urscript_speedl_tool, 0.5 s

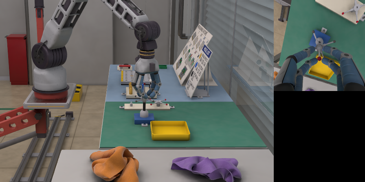R 43 533 1732, 0 100 -1, 89 0 46, 21, tips 19 -18 146, 18 19 146, -18 14 145, -18 -13 145. Camera 1534, 0 29 96, 100 -1 0

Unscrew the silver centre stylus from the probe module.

speedl(in_tool([0.021, -0.034, -0.001, 0.00, 0.00, 2.25]), a=5)
rq_move(211)
set_thumb([0.000, 0.000, 0.000])
set_index([0.000, -0.003, 0.000])
set_middle([0.000, 0.004, 0.001])
set_ring([0.000, -0.005, 0.001])
